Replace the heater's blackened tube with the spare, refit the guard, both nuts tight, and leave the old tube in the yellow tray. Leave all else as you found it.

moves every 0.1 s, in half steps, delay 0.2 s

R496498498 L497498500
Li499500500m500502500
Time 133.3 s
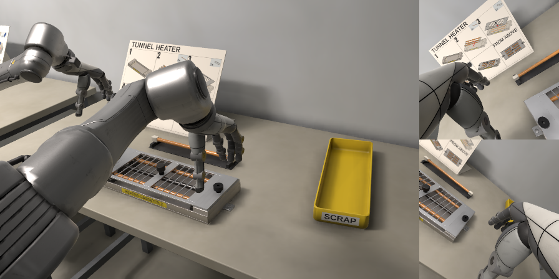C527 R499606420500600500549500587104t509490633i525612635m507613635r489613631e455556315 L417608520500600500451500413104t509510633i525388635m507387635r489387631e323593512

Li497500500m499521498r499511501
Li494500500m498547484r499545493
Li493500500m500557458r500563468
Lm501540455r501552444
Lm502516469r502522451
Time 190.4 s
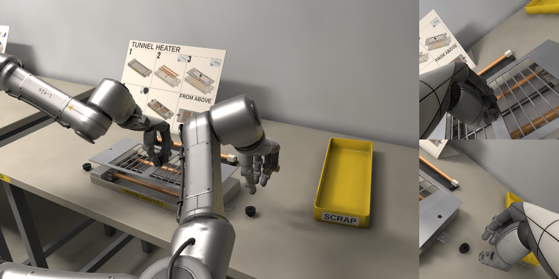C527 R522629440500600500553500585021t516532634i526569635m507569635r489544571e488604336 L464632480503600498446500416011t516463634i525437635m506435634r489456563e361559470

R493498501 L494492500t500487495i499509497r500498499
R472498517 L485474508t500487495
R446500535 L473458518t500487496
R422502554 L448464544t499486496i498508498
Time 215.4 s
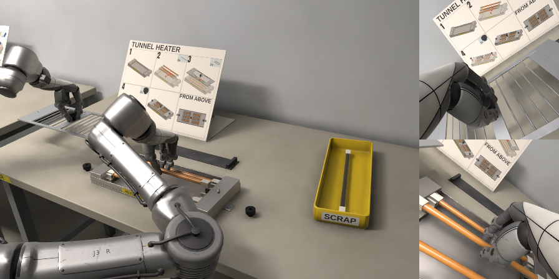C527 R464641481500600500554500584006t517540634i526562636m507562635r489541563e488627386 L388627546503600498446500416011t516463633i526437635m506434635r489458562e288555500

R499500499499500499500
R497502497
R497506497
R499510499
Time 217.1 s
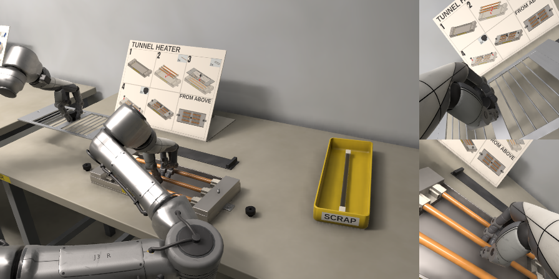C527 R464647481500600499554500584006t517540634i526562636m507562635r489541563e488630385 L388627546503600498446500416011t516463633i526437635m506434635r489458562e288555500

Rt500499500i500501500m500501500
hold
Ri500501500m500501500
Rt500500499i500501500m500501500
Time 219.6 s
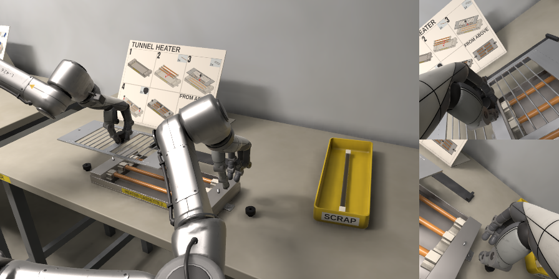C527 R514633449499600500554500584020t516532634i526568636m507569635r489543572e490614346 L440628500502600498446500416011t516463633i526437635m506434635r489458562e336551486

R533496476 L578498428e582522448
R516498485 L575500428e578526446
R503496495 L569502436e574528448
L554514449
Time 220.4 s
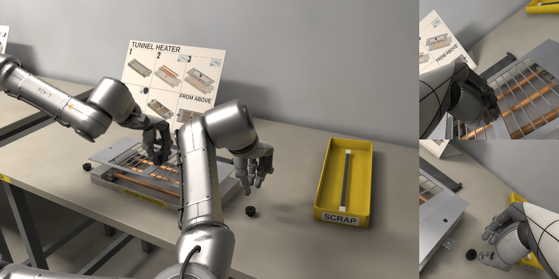C527 R520633445500600500554500584020t516532634i526568636m507569635r489543572e489612342 L464634480502600499446500416011t516463633i526437635m506434635r489458562e361560470

hold
hold
hold
hold
hold
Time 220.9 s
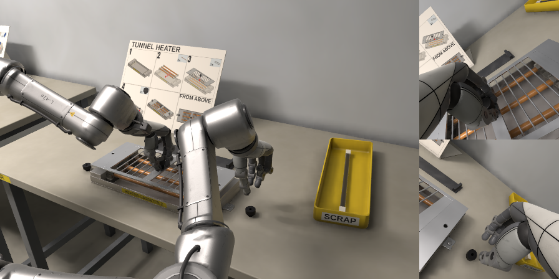C527 R520633445500600500554500584020t516532634i526568636m507569635r489543572e489612341 L464636480503600499446500416011t516463633i526437635m506434635r489458562e362561470

L493496501
R494496500
hold
hold
hold
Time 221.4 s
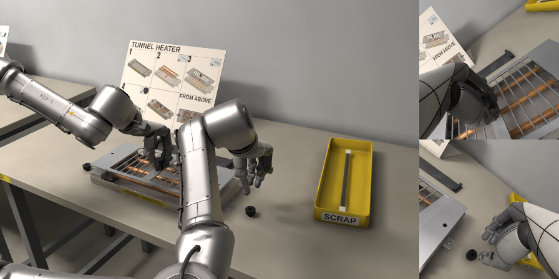C527 R520633445500600500554500584020t516532634i526568636m507569635r489543572e489612342 L464636480503600499446500416011t516463633i526437635m506434635r489458562e361561470

hold
L497498497
hold
L497498497
L496502498
L496506498
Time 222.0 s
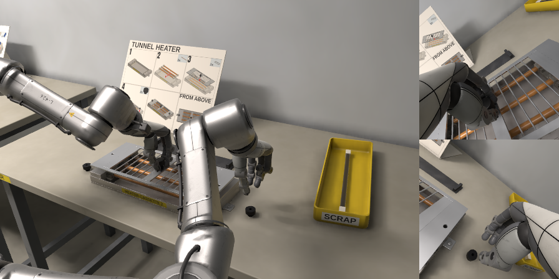C527 R520633445500600500554500584020t516532634i526568636m507569635r489543572e489612342 L464637480503600499446500416011t516463633i526437635m506434635r489458562e361561470

L496508498
L497508500
L497508500
L497506500500500500500
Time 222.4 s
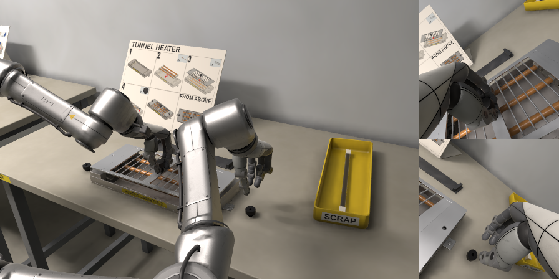C527 R520633445500600500554500584020t516532634i526568636m507569635r489543572e489612342 L464639480503600499446500416011t516463633i526437635m506434635r489458562e362562471

L496504498
L496502498
L497502500
hold
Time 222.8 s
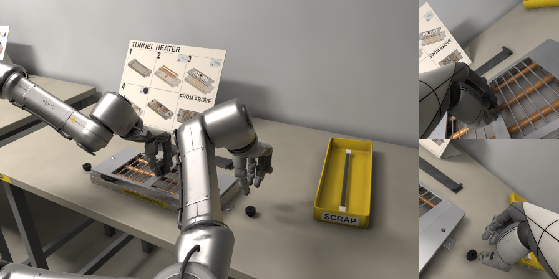C527 R520633445500600500554500584020t516532634i526568636m507569635r489543572e489612342 L464641480503600498446500416011t516463633i526437635m506434635r489458562e362563471

hold
Lt501494498i499503499m500503499r500501501
Lt500501500i500501500m500501500r500500501
Li500499500m500499500r500499500
Lr500499499
Lt500501500i500498500m500498500
Li500498500m500498500
Lt499505500i500494500m500494500r500500501
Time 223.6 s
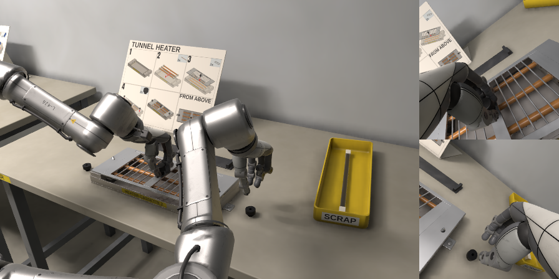C527 R520633445500600500554500584020t516532634i526568636m507569635r489543572e489612342 L464641480503600498446500416014t516465634i526435635m506433635r489457562e362564471

Lt498511500i500488500m500489500r500500505
Lt497516500i499486500m500486500r500500506
Lt497516500m500491501r500500506
L496486498t498512500r500499504e503496492
L497470500t500501501r500499503e500490492
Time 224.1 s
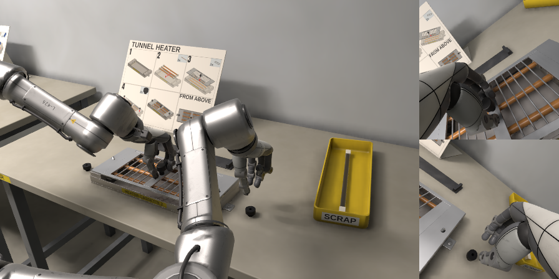C527 R520633445500600500554500584020t516532634i526568636m507569635r489543572e489612342 L464641480503600498446500416040t514478634i526422635m506420635r489457567e362564471

L494454502501500501500t501496500e495484491
L488446505t501494500m500501500r500500501
R497498500 L484448509503500503500
L484456512503500503500
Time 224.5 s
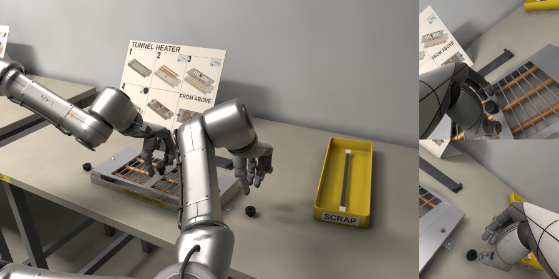C527 R520633445500600500554500584020t516532634i526568636m507569635r489543572e489612342 L463633481502600499446500416045t514480634i525419635m506418635r489456571e360559470

L487476509
hold
hold
L499498499
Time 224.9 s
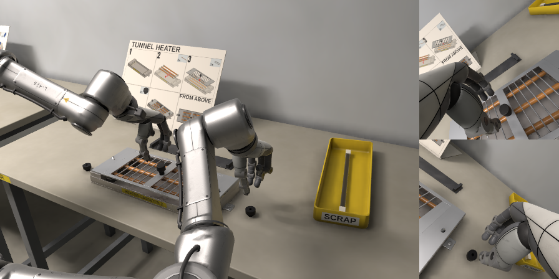C527 R520633445500600500554500584020t516532634i526568636m507569635r489543572e489612342 L461628482501600500446500416043t514479634i525419635m506419635r489457571e358557470

Ri500501500
Rt499496501i499507501m499496497
Rt497483503i498521503m498484484
Rt495469501i495533501m499480466
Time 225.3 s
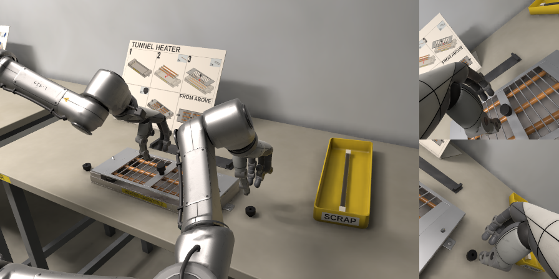C527 R520633445500600500554500584022t515531634i525571636m507568635r489543572e489612342 L461628482500600500446500416043t514479634i525419635m506419635r489457571e358557470

Rt495465497i495534497m500485456
Rt496475496i493521496m501495465
Rm501500483
Rm501500493
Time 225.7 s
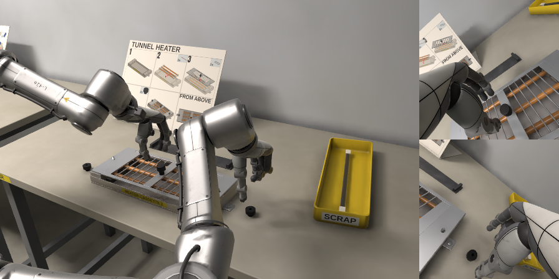C527 R520633445500600500554500584068t509494634i519610635m506547587r489543572e489612342 L461628482500600500446500416043t514479634i525419635m506419635r489457571e358557470

hold
hold
hold
Lt499504501i499495502m500506497
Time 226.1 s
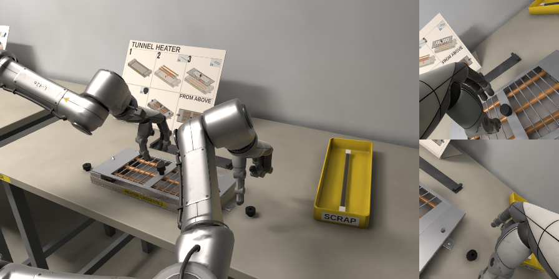C527 R520633445500600500554500584073t509490633i516612634m507547580r489543572e489612342 L461628482500600500446500416043t514479634i525419635m506419635r489457571e358557470

Lt498514502i497484503m499520485
Lt496524500i494475500m499531465
Lt496525498i493477497m500525457
Li494486497m501511465
Lt499508498i497494498m501502485
